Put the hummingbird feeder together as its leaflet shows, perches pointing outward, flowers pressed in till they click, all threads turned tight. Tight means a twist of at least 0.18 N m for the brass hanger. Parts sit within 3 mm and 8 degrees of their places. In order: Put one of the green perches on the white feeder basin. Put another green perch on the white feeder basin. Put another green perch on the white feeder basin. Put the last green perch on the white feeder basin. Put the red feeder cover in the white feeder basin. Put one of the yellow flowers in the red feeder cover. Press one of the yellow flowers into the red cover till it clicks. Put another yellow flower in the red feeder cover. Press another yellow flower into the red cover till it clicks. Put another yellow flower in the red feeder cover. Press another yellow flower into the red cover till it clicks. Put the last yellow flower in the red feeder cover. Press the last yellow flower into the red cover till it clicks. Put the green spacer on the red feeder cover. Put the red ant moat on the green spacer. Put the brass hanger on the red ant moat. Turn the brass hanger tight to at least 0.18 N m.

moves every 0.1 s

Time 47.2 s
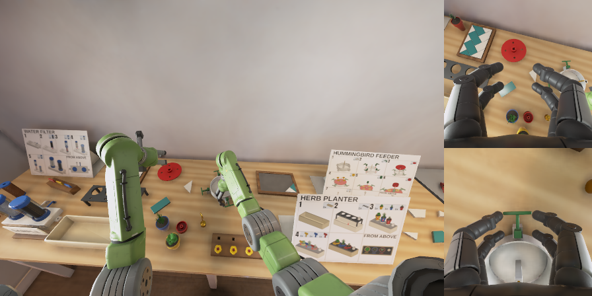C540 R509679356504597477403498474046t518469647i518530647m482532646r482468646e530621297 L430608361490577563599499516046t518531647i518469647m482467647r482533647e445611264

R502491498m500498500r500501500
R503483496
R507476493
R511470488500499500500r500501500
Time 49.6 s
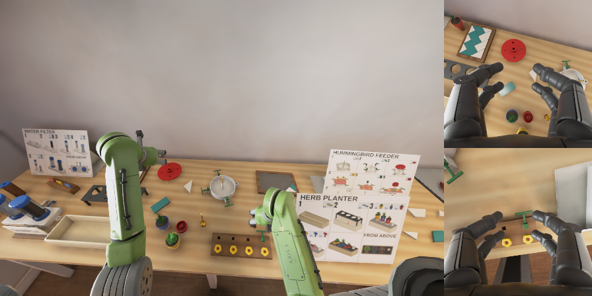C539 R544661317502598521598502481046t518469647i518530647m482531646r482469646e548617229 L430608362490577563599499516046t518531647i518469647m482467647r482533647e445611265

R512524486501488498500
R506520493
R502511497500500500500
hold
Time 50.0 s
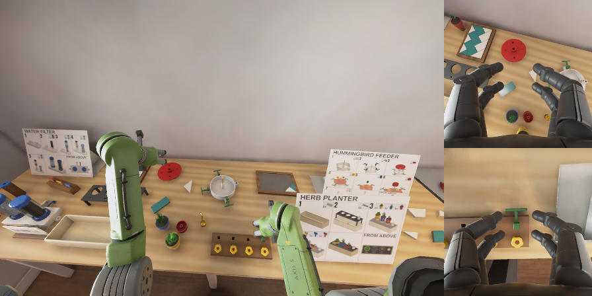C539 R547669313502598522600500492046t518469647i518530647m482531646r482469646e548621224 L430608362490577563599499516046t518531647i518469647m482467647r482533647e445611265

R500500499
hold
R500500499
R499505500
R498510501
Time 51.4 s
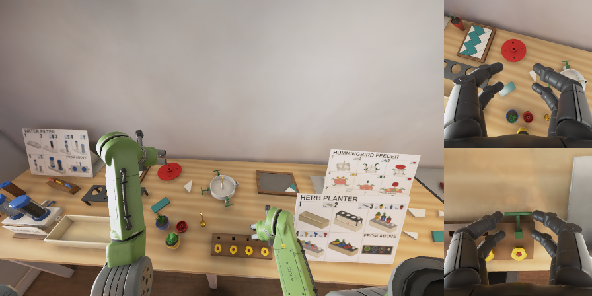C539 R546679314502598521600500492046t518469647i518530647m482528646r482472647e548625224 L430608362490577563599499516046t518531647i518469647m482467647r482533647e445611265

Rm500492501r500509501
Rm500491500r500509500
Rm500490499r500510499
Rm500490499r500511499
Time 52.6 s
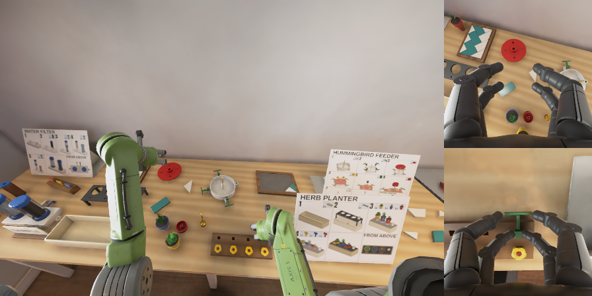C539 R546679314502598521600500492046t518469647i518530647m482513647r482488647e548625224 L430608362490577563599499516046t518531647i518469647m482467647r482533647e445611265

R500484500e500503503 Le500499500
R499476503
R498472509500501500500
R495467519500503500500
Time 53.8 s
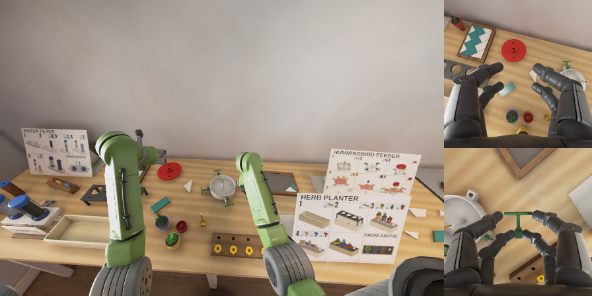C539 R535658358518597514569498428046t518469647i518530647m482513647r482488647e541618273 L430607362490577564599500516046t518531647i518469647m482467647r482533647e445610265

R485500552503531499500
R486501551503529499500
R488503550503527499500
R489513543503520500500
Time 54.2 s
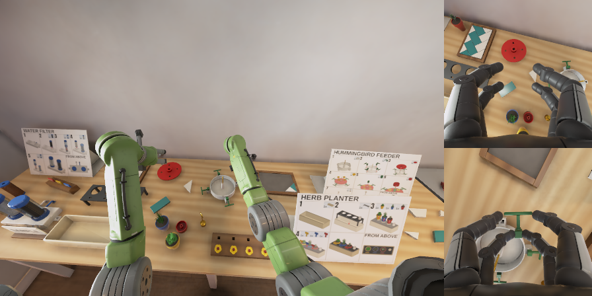C540 R530659380525597506533498406046t518469647i518530647m482513647r482488648e533609298 L430607361490577564599500516046t518531647i518469647m482467647r482533647e445610264

R491523533502512501500
R495525519502506501500
R499521507
R500513500
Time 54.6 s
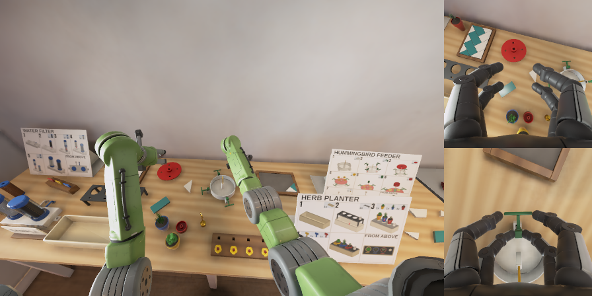C540 R528669387526597505525498403046t518469647i518530647m482513647r482488648e531606309 L430607361490577563599499516046t518531647i518469647m482467647r482533647e445610264

R501505498
R501501498
hold
hold
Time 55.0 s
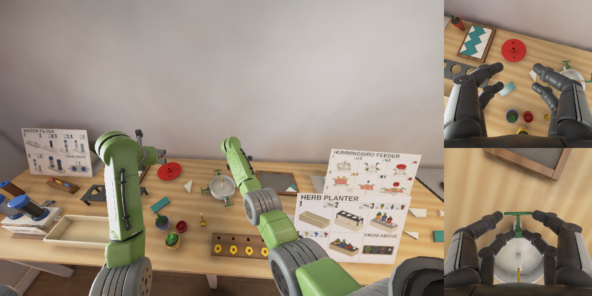C540 R528670387525597506525499403046t518469647i518530647m482513647r482488648e531607308 L430607361490577563599499516046t518531647i518469647m482467647r482533647e445610264

R502502500501500501500
R504503500
R504503499501499502500
R502503499
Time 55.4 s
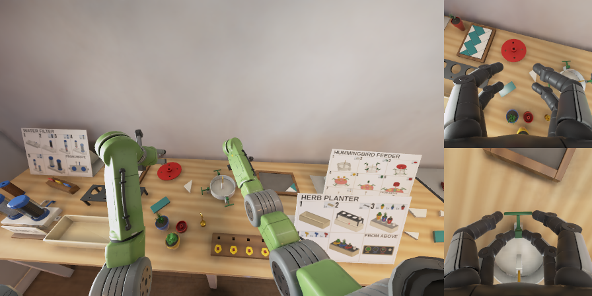C540 R529671388523597507526501403046t518469647i518530647m482513647r482488648e532609308 L430607361490577563599499516046t518531647i518469647m482467647r482533647e445610264

R500504498
R499504499
R498505499
R498504498
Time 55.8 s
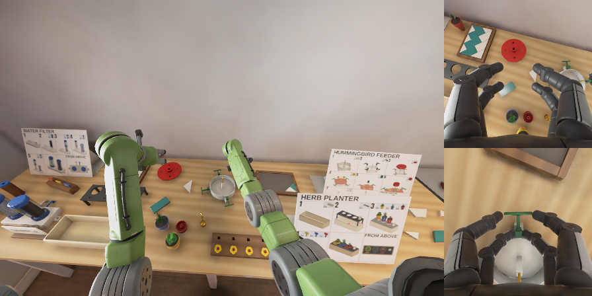C540 R528673388523597507526501403046t518469647i518530647m482513647r482488648e532609308 L430607361490577563599499516046t518531647i518469647m482467647r482533647e445610264

R499504498
R501504498
R501503499
R501504499
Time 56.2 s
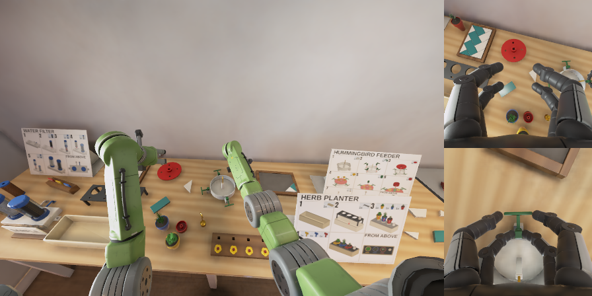C540 R528675388523597507526501403046t518469647i518530647m482513647r482488648e532610308 L430607361490577563599499516046t518531647i518469647m482467647r482533647e445610264

R501504499
R501504498
R501503499
R501504499
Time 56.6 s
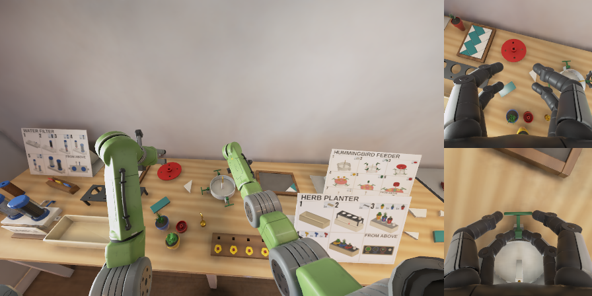C540 R528677388523597507526501403046t518469647i518530647m482513647r482488648e532611308 L430607361490577563599499516046t518531647i518469647m482467647r482533647e445610264

R501503498
hold
R501501498
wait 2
Rm500509500r500492500
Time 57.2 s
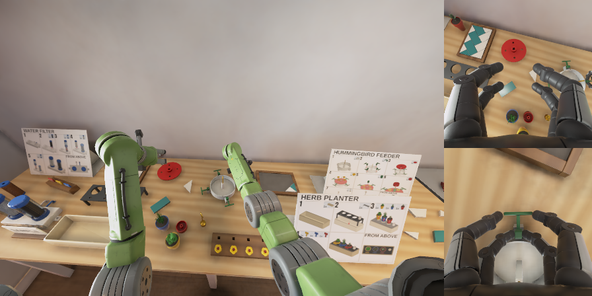C540 R528678388523597508526501403046t518469647i518530647m482513647r482488647e532611308 L430607361490577563599499516046t518531647i518469647m482467647r482533647e445610264

Rm500507499r500493499
hold
Rm500508499r500492499
Rm500510500r500490500
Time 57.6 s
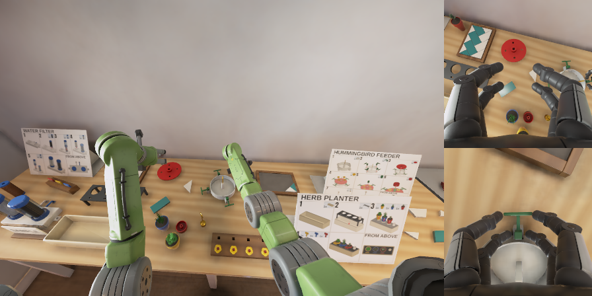C540 R528678388523597507526501403046t518469647i518530647m482522646r482479646e532611308 L430607361490577563599499516046t518531647i518469647m482467647r482533647e445610264

Rm500511500r500490500
Rm500509500r500490500
Rm500506500
hold
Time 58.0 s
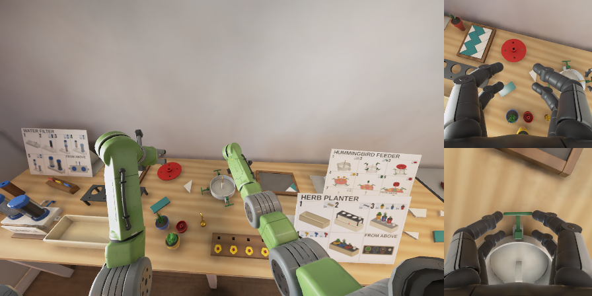C540 R528678388523597507526501403046t518469647i518530647m482532646r482468646e532611308 L430607361490577563599499516046t518531647i518469647m482467647r482533647e445610264

hold
hold
R501492498 L499505504500501500500t500504500i500496500m500498500r500502500
R503484497 L497512512500502500500
R506477495 L494520522501503500500m500498500
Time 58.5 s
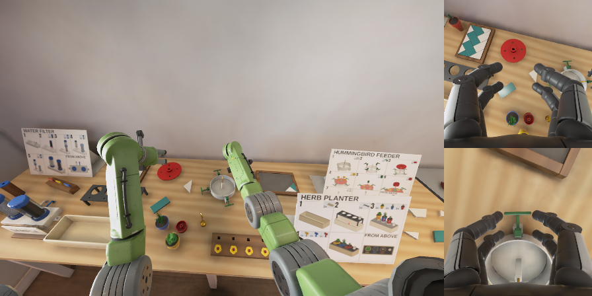C540 R528675387523597508526502403046t518469647i518530647m482533646r482468646e532611307 L429610364491577563599499515051t518534647i518467647m482466647r482534647e444611266

R511472492 L492527529501504500500
R516465488500498499500 L490533534501504501500
R520459484501495498500 L490535537502505501500
R522455482503488496500 L490536538502505501500
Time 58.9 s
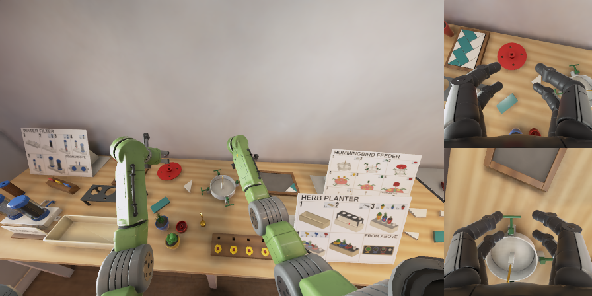C540 R534660383523597510530503405046t518469647i518530647m482533646r482467646e535611301 L426624379495577564600500508054t518535647i518465647m482466647r482535647e442614273

R522454482505480494500 L489535537502505500500
R522454482507475492500 L489535536502505500500
R522455482508471491500 L489535537503505501500
R522455482508470491500 L490535538503505501500
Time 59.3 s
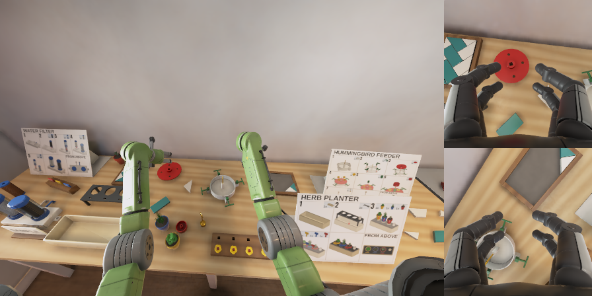C540 R543641376526592530562508422046t518469647i518530647m482533646r482467646e540613287 L421639396500576565600499501054t518535647i518465647m482466647r482535647e438616283

R523455482508470491500 L489536538502505501500
R523455482509470491500 L489536538502504500500
R523456483509470491500 L490537536502504500500
R522458484508472491500 L492537531502503501500
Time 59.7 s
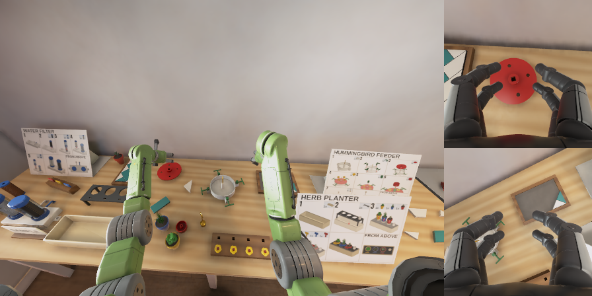C540 R552621369518583552591507458046t518469647i518530647m482533646r482468646e545613273 L417656413505575566600499494054t518535647i518465647m482466647r482535647e434613297

R519462485507475492500 L493535525502502501500
R515471489505481494500 L496528515
R510481492504487496500 L498519506
R505491495 L500509501
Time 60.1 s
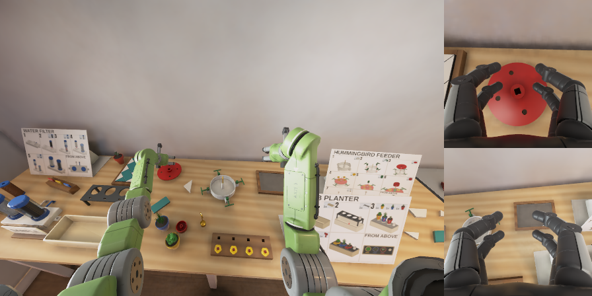C540 R558608365508577564599500487046t518469647i518530647m482533646r482467646e549612268 L415669421506574566600500492054t518535647i518465647m482466647r482535647e431610305

hold
R500499499500500500500 L501499498
hold
Re500495498 L501501498e500491503
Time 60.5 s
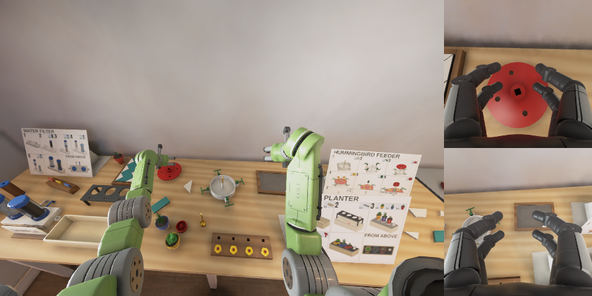C540 R559608365508576564599500488046t518469647i518530647m482533646r482467646e549612268 L415669421505574567600500492054t518535647i518465647m482466647r482535647e431610305

L501505497e500493502
L501509495e500501499
L501516493
R501499499 L500516495
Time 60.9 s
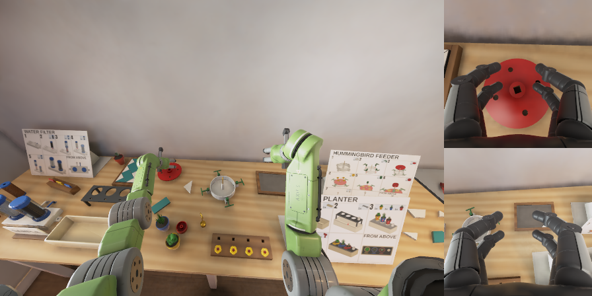C540 R558609365508576564599500488046t518469647i518530647m482533646r482467646e549613267 L415675420505574567600500492054t518535647i518465647m482466647r482535647e431612304

L500516496
L501512498
L501505499
hold
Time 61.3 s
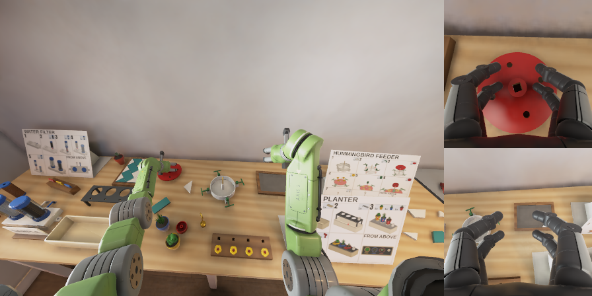C540 R559609365508577564599500488046t518469647i518530647m482533646r482467646e549613267 L415681419505574567600500492054t518535647i518465647m482466647r482535647e431612305

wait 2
L500499498
Lm500509501r500491501
Lm500508502r500492502
Lm500509501r500491501
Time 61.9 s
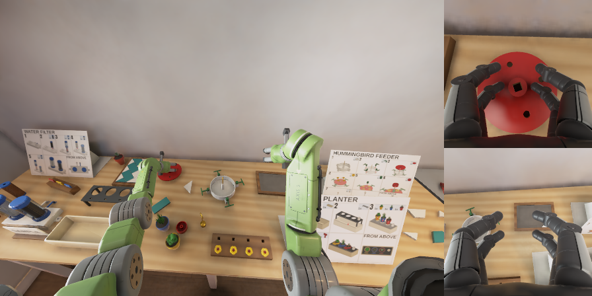C540 R559609365508577564599500488046t518469647i518530647m482533646r482468646e549613267 L415681419505574567600500492054t518535647i518465647m482471648r482529648e431612305

Lm500510500r500490500
Lm500511499r500489499
Lm500511499r500489499
Lm500512498r500488498
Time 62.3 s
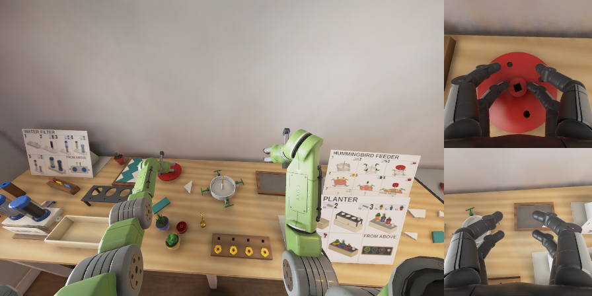C540 R559609365508576564599500488046t518469647i518530647m482533646r482467646e549613267 L415681419505574567600500492054t518535647i518465647m482478649r482522649e431612305

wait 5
L502499499
hold
hold
hold
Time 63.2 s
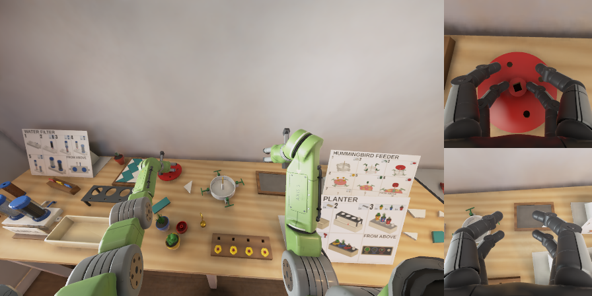C540 R559609365508577564599500488046t518469647i518530647m482533646r482467646e549613267 L415681419505574567600500492054t518535647i518465647m482477649r482522649e431612305

L503492497
L505484495
L509476493
L513471491
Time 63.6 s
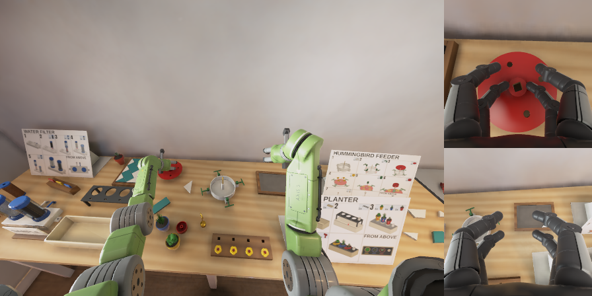C540 R559609365508577564599500488046t518469647i518530647m482533646r482467646e549612266 L418674417505574567600500492054t518535647i518465647m482478649r482522649e433614301

L517464488
L520458485
L523454484
L525455483e512499486
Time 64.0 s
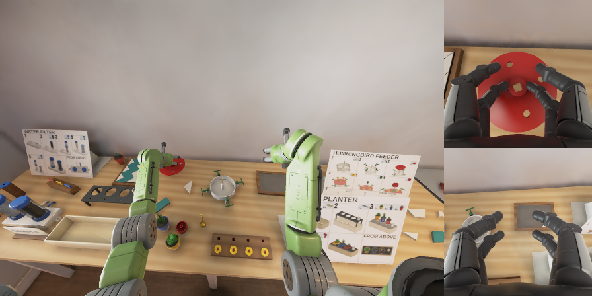C540 R559609365508577564599500488046t518469647i518530647m482533646r482467646e549613267 L427656411505574567600500492054t518535647i518465647m482478649r482522649e438615294

L528458481e513501486
L533464478
L538472475
L541481472
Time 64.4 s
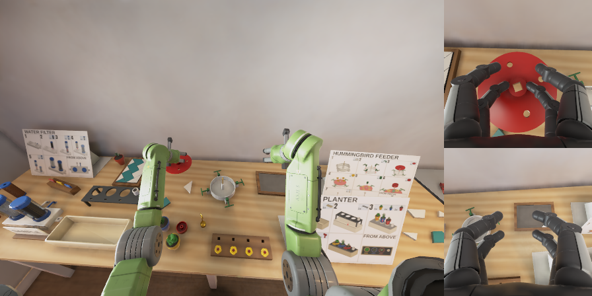C540 R559610365508577564599500488046t518469647i518530647m482533646r482468646e549613267 L441643401505574567600500492054t518535647i518465647m482478649r482522649e444617285

L543490470
L544496469
L545499470499501500500
L545500470
